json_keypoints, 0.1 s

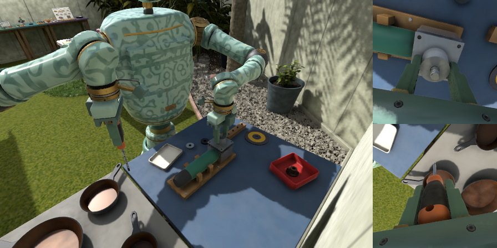R 398 -308 271, -1 -3 -100, 88 -47 1, 30. L 437 41 109, 0 0 -100, -11 99 0, 39. Base. Camera 830 -385 585, -67 46 -58, 60 80 -5
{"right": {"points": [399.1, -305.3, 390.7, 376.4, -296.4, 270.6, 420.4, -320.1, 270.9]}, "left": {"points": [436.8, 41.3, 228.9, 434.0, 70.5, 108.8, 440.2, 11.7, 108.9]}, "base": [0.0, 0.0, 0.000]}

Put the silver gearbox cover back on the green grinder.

{"right": {"points": [399.3, -305.0, 390.8, 389.8, -303.3, 270.8, 407.4, -312.8, 270.9]}, "left": {"points": [437.4, 41.1, 220.4, 436.5, 51.0, 100.4, 438.6, 30.9, 100.4]}}
